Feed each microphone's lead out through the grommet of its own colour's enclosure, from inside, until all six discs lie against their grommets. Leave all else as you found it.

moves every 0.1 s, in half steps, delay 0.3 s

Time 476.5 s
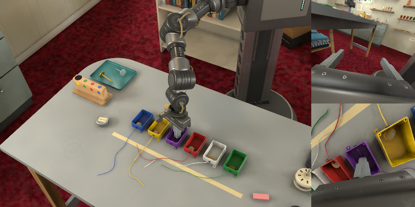C547 R501803478497599489435507576000e503713544 L668832522401513507507503600110e751772567

hold
hold
hold
R501500502507492497500
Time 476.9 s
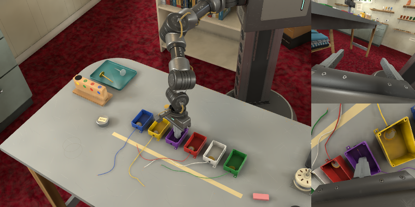C547 R501803478497599489435507576000e503713544 L668832522401513507507503600110e751772567

R499500503511486496500
R499500498509488496500
hold
R497498499
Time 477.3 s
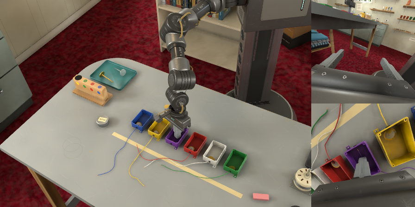C547 R500803478497599490434506575000e504713543 L668832522401513507507503600110e751772567

R497498499
R499498496
R499500496
R499500496
